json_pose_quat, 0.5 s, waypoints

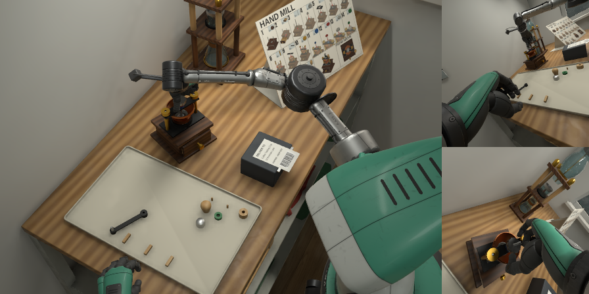R 619 -429 1021, 0 -1 -100, 12 -99 1, 27, tips 16 18 107, 16 76 108, 7 44 74, -10 40 64, -21 38 58. L 564 85 968, 1 -55 -83, -41 76 -51, 16, tips 15 -32 124, 21 -62 125, 4 -62 125, -13 -63 122, -28 -65 109. Base. Camera 256 473 2004, 16 -61 -78, -97 -25 -1
{"right": {"position": [0.619, -0.429, 1.021], "rotation": [0.006, 0.998, 0.062, 0.001], "gripper": 0.027, "thumb": [0.016, 0.018, 0.107], "index": [0.016, 0.076, 0.108], "middle": [0.007, 0.044, 0.074], "ring": [-0.010, 0.040, 0.064], "little": [-0.021, 0.038, 0.058]}, "left": {"position": [0.564, 0.085, 0.968], "rotation": [0.057, 0.200, -0.936, 0.283], "gripper": 0.016, "thumb": [0.015, -0.032, 0.124], "index": [0.021, -0.062, 0.125], "middle": [0.004, -0.062, 0.125], "ring": [-0.013, -0.063, 0.122], "little": [-0.028, -0.065, 0.109]}, "base": [0.000, 0.000, 0.000]}

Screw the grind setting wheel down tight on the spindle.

{"right": {"position": [0.620, -0.430, 1.021], "rotation": [0.006, 0.818, 0.576, 0.001], "thumb": [0.016, 0.017, 0.107], "index": [0.016, 0.077, 0.108], "middle": [0.007, 0.044, 0.075], "ring": [-0.009, 0.040, 0.066], "little": [-0.021, 0.039, 0.059]}, "left": {"thumb": [0.015, -0.031, 0.124], "middle": [0.004, -0.063, 0.125], "little": [-0.028, -0.064, 0.109]}}
